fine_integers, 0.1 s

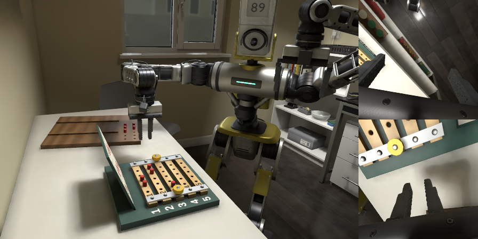R 411 -269 106, 0 0 -100, 69 -72 0, 22. L 317 191 321, 0 0 -100, 0 100 0, 110. Base. Camera 1116 202 486, -84 -41 -35, -45 89 4
41148,-26894,10623,29139,11729,1,2241,31683,19145,32136,16,-31410,34,11000,0,0,0

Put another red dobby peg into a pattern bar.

37883,-31330,10223,29290,11347,1,2241,31677,19148,32142,16,-31417,19,11000,0,1,-2
